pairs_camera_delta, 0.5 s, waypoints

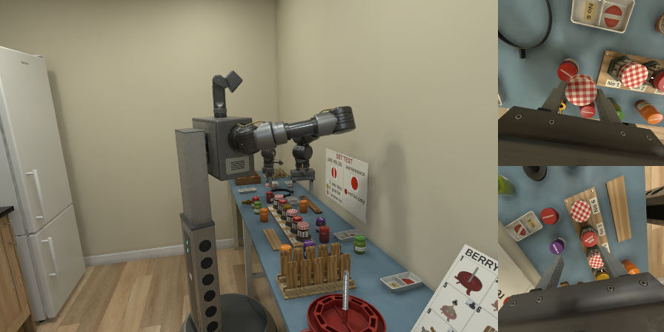R 265 136 1444, 5 97 22, -100 6 -4, 68. L 134 118 1913, 5 97 22, 11 22 -97, 55. Base. Camera 692, -5 -97 -22

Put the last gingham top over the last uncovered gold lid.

R: position x=+0 y=+0 z=+0 | L: position x=+57 y=+33 z=-194 rotation rx=-0.2 ry=-4.6 rz=-0.9 grip=-6 | base forward=+0 left=+0 turn_left=+0.0
